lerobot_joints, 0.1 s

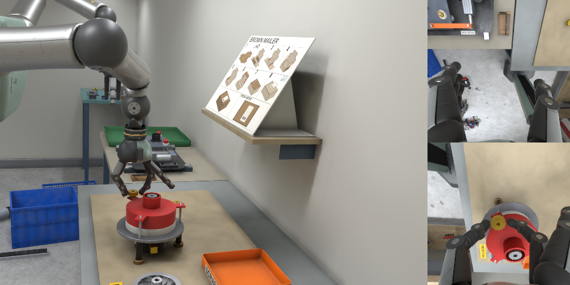R joints 101 38 -111 118 -74 1 156, 451 -171 156, 0 -1 -100, 98 21 0, 29, tips 0 -24 145, 23 102 129, 0 23 147, -23 103 129. L joints -8 132 7 126 -60 30 -129, 398 392 323, 0 0 -100, 0 -100 0, 126, tips 0 76 145, 23 -74 147, 0 -74 147, -23 -74 147. Torso joints 838. Base. Camera 372 -1280 572, 25 94 -23, 97 -24 8
{"right_j1.pos": 101.0, "right_j2.pos": 37.9, "right_j3.pos": -111.1, "right_j4.pos": 117.8, "right_j5.pos": -73.7, "right_j6.pos": 0.7, "right_j7.pos": 156.4, "right_grip.pos": 23, "right_thumb_x.pos": 0.0, "right_thumb_y.pos": -24.3, "right_thumb_z.pos": 144.7, "right_index_x.pos": 23.0, "right_index_y.pos": 102.4, "right_index_z.pos": 129.3, "right_middle_x.pos": 0.0, "right_middle_y.pos": 22.8, "right_middle_z.pos": 146.6, "right_ring_x.pos": -23.0, "right_ring_y.pos": 102.6, "right_ring_z.pos": 129.2, "left_j1.pos": -8.3, "left_j2.pos": 131.7, "left_j3.pos": 7.2, "left_j4.pos": 126.4, "left_j5.pos": -59.9, "left_j6.pos": 29.9, "left_j7.pos": -129.4, "left_grip.pos": 100, "left_thumb_x.pos": 0.0, "left_thumb_y.pos": 75.8, "left_thumb_z.pos": 144.9, "left_index_x.pos": 23.0, "left_index_y.pos": -74.1, "left_index_z.pos": 146.5, "left_middle_x.pos": 0.0, "left_middle_y.pos": -74.1, "left_middle_z.pos": 146.5, "left_ring_x.pos": -23.0, "left_ring_y.pos": -74.1, "left_ring_z.pos": 146.5, "t1.pos": 838.0, "forward.pos": 0.0, "left.pos": 0.0, "turn_left.pos": 0.0}

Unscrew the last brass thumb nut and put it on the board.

{"right_j1.pos": 101.1, "right_j2.pos": 37.7, "right_j3.pos": -111.1, "right_j4.pos": 117.8, "right_j5.pos": -73.7, "right_j6.pos": 0.8, "right_j7.pos": 154.5, "right_grip.pos": 17, "right_thumb_x.pos": 0.0, "right_thumb_y.pos": -19.3, "right_thumb_z.pos": 144.7, "right_index_x.pos": 23.0, "right_index_y.pos": 102.8, "right_index_z.pos": 129.6, "right_middle_x.pos": 0.0, "right_middle_y.pos": 17.8, "right_middle_z.pos": 146.5, "right_ring_x.pos": -23.0, "right_ring_y.pos": 102.7, "right_ring_z.pos": 129.5, "left_j1.pos": -8.3, "left_j2.pos": 131.7, "left_j3.pos": 7.2, "left_j4.pos": 126.4, "left_j5.pos": -59.9, "left_j6.pos": 29.9, "left_j7.pos": -129.4, "left_grip.pos": 100, "left_thumb_x.pos": 0.0, "left_thumb_y.pos": 75.8, "left_thumb_z.pos": 144.9, "left_index_x.pos": 23.0, "left_index_y.pos": -74.1, "left_index_z.pos": 146.5, "left_middle_x.pos": 0.0, "left_middle_y.pos": -74.1, "left_middle_z.pos": 146.5, "left_ring_x.pos": -23.0, "left_ring_y.pos": -74.1, "left_ring_z.pos": 146.5, "t1.pos": 838.0, "forward.pos": 0.0, "left.pos": 0.1, "turn_left.pos": 0.0}
